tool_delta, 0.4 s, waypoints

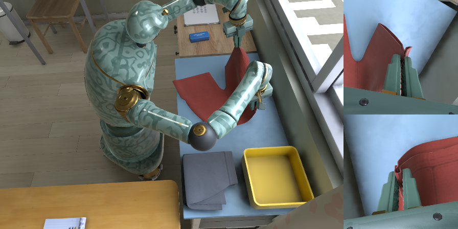R 290 809 560, 17 98 4, -95 17 -26, 8. L 252 720 842, 17 98 4, 96 -18 21, 4. Base. Camera 1695, -5 83 55, 100 6 0

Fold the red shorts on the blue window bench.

R500513492500501500497 L497473475500500500497 B500500500
